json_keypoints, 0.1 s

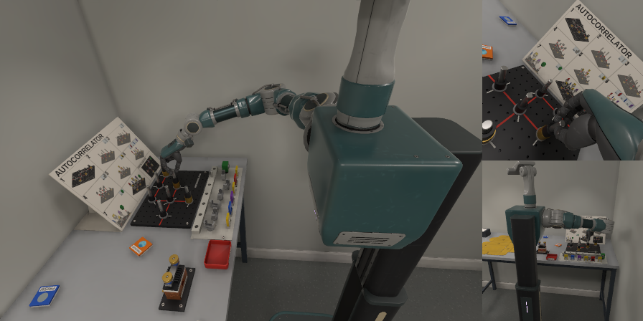R 588 -389 101, 5 3 -100, 97 26 5, 4, tips 15 36 124, 24 55 125, 6 55 125, -10 44 56, -22 42 51. Base. Camera 207 386 698, 10 -81 -57, -99 -9 -5
{"arm": {"points": [582.4, -392.9, 220.8, 576.4, -392.1, 100.4, 599.6, -386.0, 101.7], "thumb": [14.7, 36.3, 123.9], "index": [24.2, 55.3, 125.3], "middle": [5.9, 55.4, 124.7], "ring": [-10.1, 43.5, 55.8], "little": [-22.3, 41.8, 51.3]}, "base": [0.0, 0.0, 0.000]}

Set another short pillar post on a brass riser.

{"arm": {"points": [582.5, -393.3, 214.9, 578.5, -392.0, 94.5, 597.8, -386.9, 95.6], "thumb": [15.8, 42.8, 121.9], "index": [23.0, 50.6, 123.6], "middle": [5.9, 53.2, 123.7], "ring": [-10.2, 43.7, 55.5], "little": [-21.9, 41.7, 51.6]}, "base": [-0.1, 0.1, 0.000]}
